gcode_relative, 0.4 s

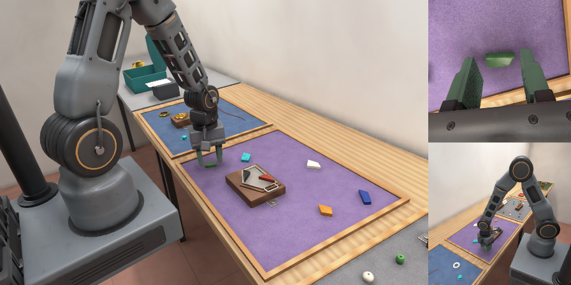R 375 89 32, 0 0 -100, -93 37 0, 45. Base. Camera 21 -557 477, 44 76 -47, 83 -55 -11

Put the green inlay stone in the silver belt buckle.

G91 G1 X-0.1 Y0.0 Z-10.3 A0.0 B0.0 C-0.8 S45.0
